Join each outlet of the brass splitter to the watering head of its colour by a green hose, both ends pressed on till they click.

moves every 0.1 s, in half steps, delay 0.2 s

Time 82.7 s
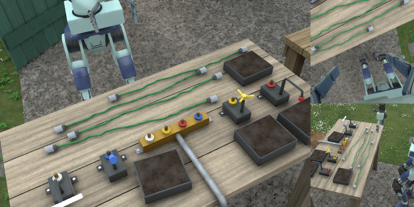C546 R442666510500600501404500472138e403567583

hold
B503503505
B511510517
B520519532
B527525542
B529526544
B525523539
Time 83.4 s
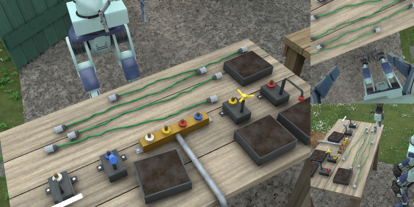C546 R459666510500600500407500464138e414567579

B516515526
B506506511
hold
hold
hold
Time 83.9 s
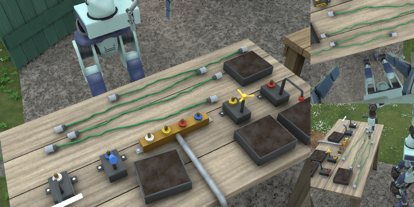C546 R475666510499600500410500456138e425567575

hold
hold
R509504492504506498460
R520510483507514498460
R525520474511522496460
R531524471514528493460
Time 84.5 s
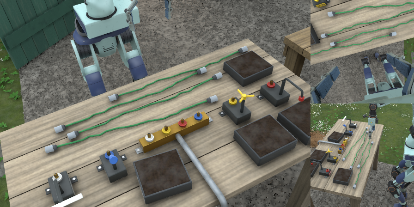C546 R477667509500600503408502461128e427567572

R533528468515532492460
R536532468515532492460
R536534468517530493460
R537536466517532493500
R537536466515532492500
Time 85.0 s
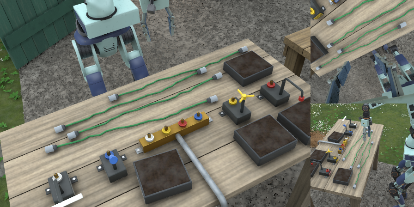C546 R486675500509598517401511490057e437574558

R534536466515532492500
R533536468515532492500
R536536468515532492500
R536534468515532492500
R535534469515532492500
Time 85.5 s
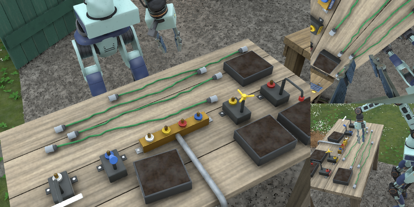C546 R495685492521594526403516519046e443584543

R536534468515532492500
R536534468515532492500
R536536468515532492500
R533534468514532493500
R536534468515532492500
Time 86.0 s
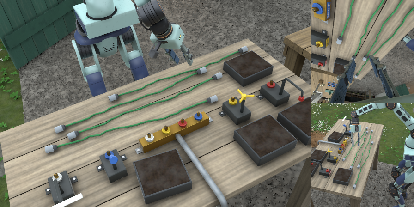C546 R505694483536588531415517550046e447595531

R536532468515532492500
R534534466515532492500
R536534468515532492500
R535536469515532492500
R532536469514532493500
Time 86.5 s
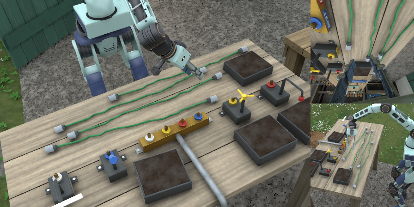C546 R515704474551580531435512575046e449606522

R528534474517532493500
R525530480515532492500
R516526487512528495500
R508520494508520497500
R505510497505510497500
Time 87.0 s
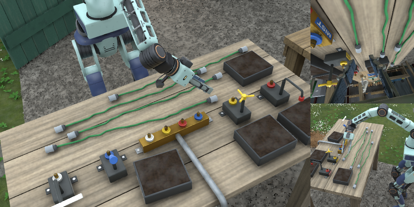C546 R523713467564572525461502592046e448614517

R503502500501504498500
hold
hold
R510522504500500500497
R520544507500500500495
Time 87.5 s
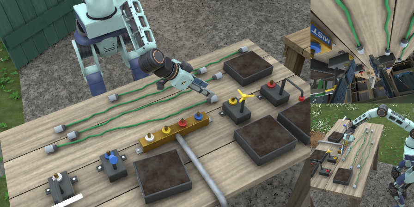C546 R524715466567571523468500595046e448615516

R522556506
R514552502
R506538502
R502522501
R498508499
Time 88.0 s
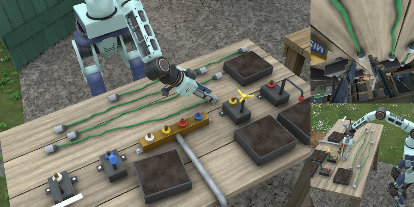C546 R528727468567571523468500595041e451623514

R498504499
hold
R502500501500500500460
hold
R500498500
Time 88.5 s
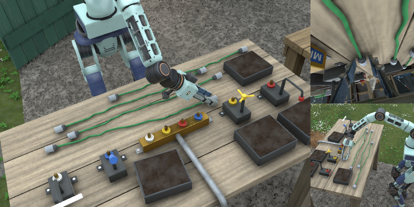C546 R528729468567571523468500595040e451624513

hold
hold
hold
hold
hold
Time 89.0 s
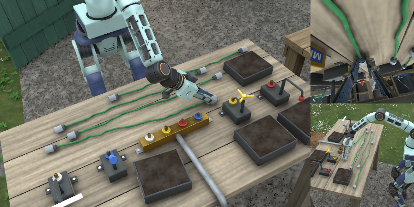C546 R528728468567571523468500595023e451624513

R500492497495496503500
R498484496488492505500
R497478495481484507500
R494478492475480510500
R492480488473478513500
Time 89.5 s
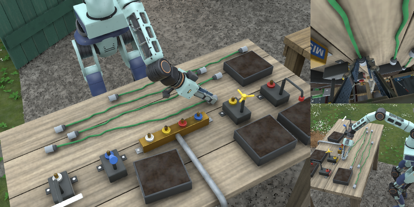C546 R528725467563575521462507592023e452620515

R491482487471478512500
R491484487472478510500
R490484484474478512500
R490486484473476513500
R490486484471476512500
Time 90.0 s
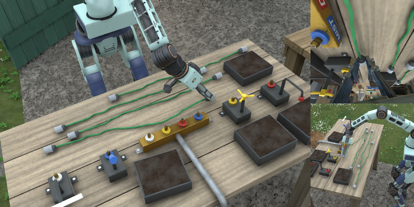C546 R525721463551585512442524578023e456614521

R490486484471478512500
R490486484473478513500
R490486484473478513500
R490488484472478510500
R490486484472478510500
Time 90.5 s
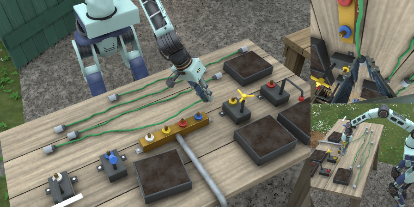C546 R523717459540592500425533557023e459608527

R489486485474478512500
R489486485473478513500
R489486485471478512500
R489486485471478512500
R487486484471478512500
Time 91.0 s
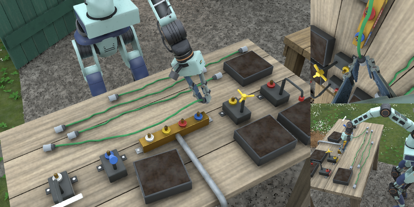C546 R520713454532593483412536530023e461603533

R489486485472478510500
R488486487474478512500
R489484485473478513500
R489486485473478513500
R487486484471478512500
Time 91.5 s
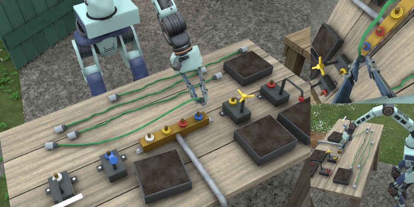C546 R516709450527589463404529498023e461597539

R487486484472478510500
R487488484472478510500
R489490482472478510500
R492496482473478513500
R494502482474480512500
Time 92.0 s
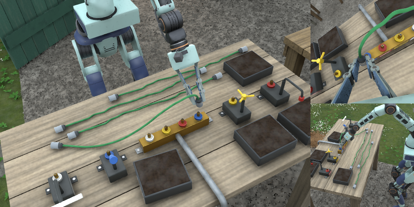C546 R513706445528580447405514471023e460594542

R499506486477482509500
R499506492482486508500
R503502497490492505500
hold
hold
